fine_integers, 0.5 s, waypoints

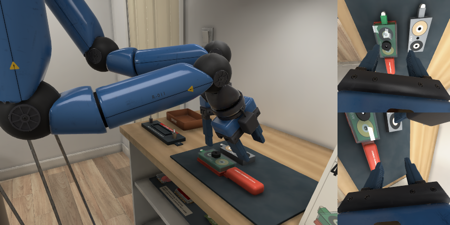R 508 -223 101, 55 9 -83, 81 16 56, 50. L 500 -118 81, 1 -16 -99, 99 -14 3, 64. Base. Camera 123 -668 364, 36 88 -30, 92 -38 -2
50847,-22326,10092,17110,20647,6133,5000,49968,-11804,8141,22728,19759,-1414,6422,0,0,0

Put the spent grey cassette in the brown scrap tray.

51000,-21956,10692,16071,19619,5727,5000,51383,-11525,7941,14102,26155,-3418,6421,34,-7,0
